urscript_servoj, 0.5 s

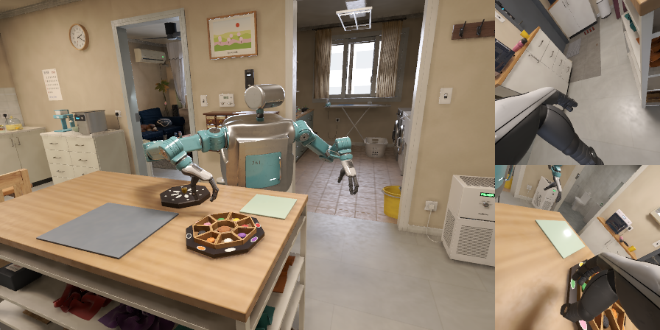R joints 83 79 -58 102 113 -74 -43, 486 -359 935, 1 0 -100, 44 90 0, 47, tips 15 15 124, 24 77 126, 6 78 125. L joints -19 47 40 144 57 -92 20, 332 387 815, -19 0 -98, -98 0 19, 96, tips 15 12 123, 21 -106 124, 4 -106 125. Torso joints 187. Base. Camera 1461 -458 1337, -92 26 -28, 28 96 -4
servoj([1.4569, 1.3785, -1.0101, 1.7761, 1.9745, -1.2979, -0.7512]) # right
rq_move(129) # right
set_thumb([0.015, 0.015, 0.124]) # right
set_index([0.024, 0.077, 0.126]) # right
set_middle([0.006, 0.078, 0.125]) # right
servoj([-0.3234, 0.8265, 0.6905, 2.5103, 1.0004, -1.6123, 0.3478]) # left
rq_move(0) # left
set_thumb([0.015, 0.012, 0.123]) # left
set_index([0.021, -0.106, 0.124]) # left
set_middle([0.004, -0.106, 0.125]) # left
set_torso([0.187])
set_base([0.000, 0.000, 0.0000])

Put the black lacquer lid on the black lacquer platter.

servoj([1.4585, 1.8655, -1.1270, 2.1107, 2.2126, -1.1928, -0.9417]) # right
rq_move(139) # right
set_thumb([0.015, 0.017, 0.124]) # right
set_index([0.024, 0.077, 0.125]) # right
set_middle([0.006, 0.076, 0.126]) # right
servoj([-0.3229, 0.8275, 0.6934, 2.5124, 1.0023, -1.6146, 0.3491]) # left
set_base([0.000, 0.000, 0.0001])
